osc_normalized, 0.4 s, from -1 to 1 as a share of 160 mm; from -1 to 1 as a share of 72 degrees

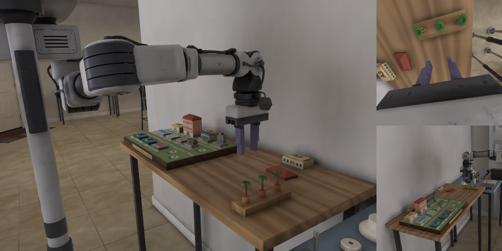R 598 -308 948, 0 0 -100, -100 0 0, 37. Base. Camera 97 -851 1178, 49 84 -21, 86 -51 -5

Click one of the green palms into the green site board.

[-0.094, -0.388, -0.150, 0.000, 0.000, 0.000, 0.32, 0.000, 0.000, 0.000]
